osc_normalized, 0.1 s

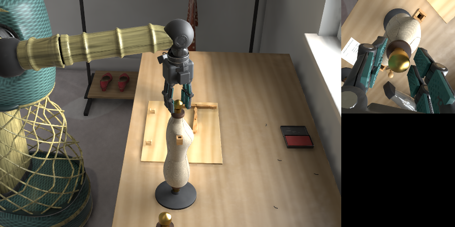R 835 -452 404, 1 -1 -100, 82 57 1, 44. Base. Camera 1039 -1628 1220, -15 80 -58, 98 20 1

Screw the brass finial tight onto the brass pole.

[0.002, 0.000, 0.003, 0.000, 0.000, 0.000, 0.93, 0.000, 0.000, 0.000]
